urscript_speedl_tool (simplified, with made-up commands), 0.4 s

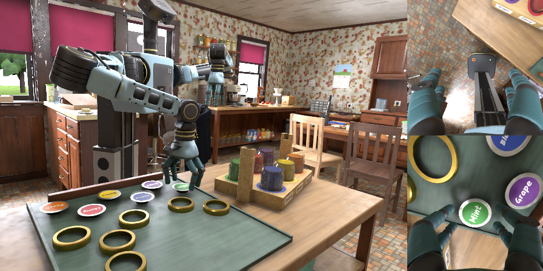R -49 299 785, 0 100 0, -87 0 50, 69, tips 18 -43 131, 19 42 131, -19 42 131, -19 -42 131. L 55 81 1197, 0 100 0, -27 0 -96, 112, tips 19 66 131, 19 -66 131, -19 -66 131, -19 66 131. Base. Camera 340, 1 19 98, 100 -5 0

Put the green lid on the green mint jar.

right: speedl(in_tool([0.002, -0.001, 0.024, 0.00, 0.00, 0.00]), a=5)
right: rq_move(99)
right: set_thumb([0.000, 0.000, 0.000])
right: set_index([0.000, 0.000, 0.000])
right: set_middle([0.000, 0.000, 0.000])
right: set_ring([0.000, 0.000, 0.000])
left: speedl(in_tool([0.000, 0.000, 0.000, 0.00, 0.00, 0.00]), a=5)
left: rq_move(0)
left: set_thumb([0.000, 0.000, 0.000])
left: set_index([0.000, 0.000, 0.000])
left: set_middle([0.000, 0.000, 0.000])
left: set_ring([0.000, 0.000, 0.000])
set_base([0.000, 0.000, 0.000])
